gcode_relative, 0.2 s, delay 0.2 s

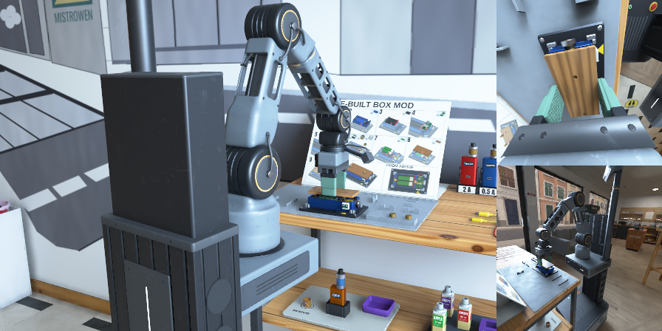R 418 3 914, 0 0 -100, -98 -18 0, 57. Base. Camera -756 -711 1281, 74 64 -21, 65 -76 -3

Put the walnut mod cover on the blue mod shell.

G91 G1 X0.4 Y0.5 Z-0.6 A0.2 B0.0 C0.0 S51.2
